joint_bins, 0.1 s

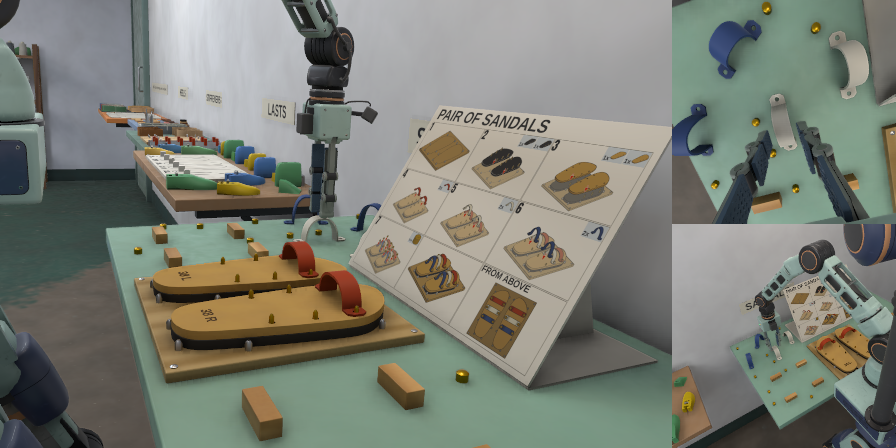R joints -12 49 10 89 -11 43 28, 556 178 67, 0 0 -100, -4 -100 0, 38. Torso joints 398. Base. Camera 122 -788 283, 42 88 -23, 91 -42 5

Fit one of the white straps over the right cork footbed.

128 130 128 128 128 126 128 70 128 128 128 128
